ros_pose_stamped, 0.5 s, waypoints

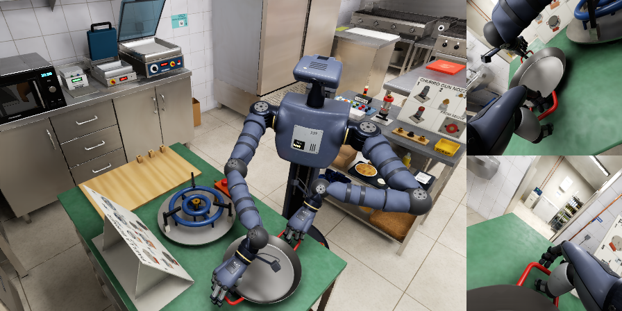R 790 -92 898, 28 -12 -95, 87 -39 31, 27, tips 15 26 124, 23 68 125, 7 68 125, -10 40 66, -21 39 60. L 459 53 900, 1 0 -100, -91 41 -1, 28, tips 14 -26 124, 24 -68 125, 6 -69 125, -10 -40 66, -21 -40 59. Base. Camera 1238 111 1819, -75 -30 -59, -39 92 2
right_pose: {position: {x: 0.7904, y: -0.0915, z: 0.8984}, orientation: {x: 0.829, y: 0.538, z: 0.086, w: 0.131}}
right_gripper: {position: 0.0274}
right_thumb: {thumb_x: 0.0148, thumb_y: 0.0256, thumb_z: 0.1243}
right_index: {index_x: 0.0234, index_y: 0.0679, index_z: 0.1254}
right_middle: {middle_x: 0.0066, middle_y: 0.0680, middle_z: 0.1252}
right_ring: {ring_x: -0.0101, ring_y: 0.0402, ring_z: 0.0664}
right_little: {little_x: -0.0208, little_y: 0.0392, little_z: 0.0598}
left_pose: {position: {x: 0.4586, y: 0.0533, z: 0.8997}, orientation: {x: -0.544, y: 0.839, z: -0.003, w: 0.002}}
left_gripper: {position: 0.0278}
left_thumb: {thumb_x: 0.0145, thumb_y: -0.0257, thumb_z: 0.1239}
left_index: {index_x: 0.0238, index_y: -0.0684, index_z: 0.1252}
left_middle: {middle_x: 0.0063, middle_y: -0.0685, middle_z: 0.1250}
left_ring: {ring_x: -0.0098, ring_y: -0.0403, ring_z: 0.0658}
left_little: {little_x: -0.0210, little_y: -0.0396, little_z: 0.0592}
base: {forward: 0.0000, left: 0.0000, turn_left: 0.000}

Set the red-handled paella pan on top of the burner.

right_pose: {position: {x: 0.7904, y: -0.0921, z: 0.8988}, orientation: {x: 0.829, y: 0.537, z: 0.086, w: 0.131}}
right_gripper: {position: 0.0136}
right_thumb: {thumb_x: 0.0149, thumb_y: 0.0329, thumb_z: 0.1244}
right_index: {index_x: 0.0234, index_y: 0.0599, index_z: 0.1254}
right_middle: {middle_x: 0.0066, middle_y: 0.0600, middle_z: 0.1252}
right_ring: {ring_x: -0.0102, ring_y: 0.0400, ring_z: 0.0669}
right_little: {little_x: -0.0214, little_y: 0.0393, little_z: 0.0586}
left_pose: {position: {x: 0.4587, y: 0.0534, z: 0.9001}, orientation: {x: -0.545, y: 0.839, z: 0.000, w: 0.000}}
left_gripper: {position: 0.0163}
left_thumb: {thumb_x: 0.0150, thumb_y: -0.0309, thumb_z: 0.1239}
left_index: {index_x: 0.0238, index_y: -0.0606, index_z: 0.1253}
left_middle: {middle_x: 0.0063, middle_y: -0.0607, middle_z: 0.1250}
left_ring: {ring_x: -0.0099, ring_y: -0.0407, ring_z: 0.0657}
left_little: {little_x: -0.0207, little_y: -0.0396, little_z: 0.0593}
base: {forward: 0.0002, left: 0.0000, turn_left: 0.000}
